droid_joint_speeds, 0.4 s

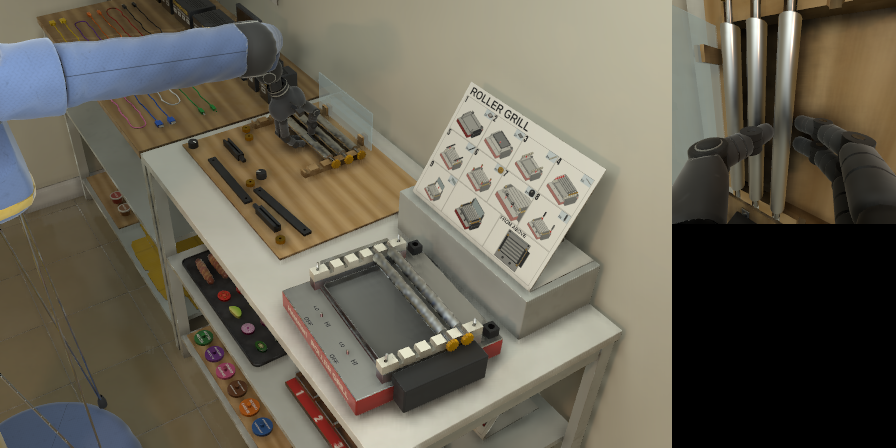R joints 83 6 -112 63 -56 -18 -26, 992 47 916, 40 -4 -92, -91 10 -40, 26, tips 0 -25 176, 15 23 177, -15 23 177. Torso joints 905. Base. Camera -151 -1535 2160, 48 61 -63, 78 -62 0

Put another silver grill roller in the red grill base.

[0.00, 0.00, 0.00, -0.01, 0.00, 0.00, 0.00, 0.87, 0.000, 0.013, 0.003, 0.000, -0.010, 0.002, 0.000, -0.010, 0.002, 0.000, 0.000, 0.000, 0.000]
